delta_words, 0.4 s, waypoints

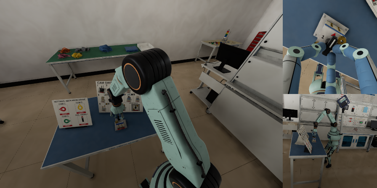R -173 619 417, -8 100 1, 96 7 28, 12, tips 0 -17 147, 9 9 145, -9 9 144. Base. Camera 748, 0 68 74, 100 0 0

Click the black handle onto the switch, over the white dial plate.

R right 10 up 50 near 10 tipaway 0 open 25t500490500i514505501m485505502 B500500500
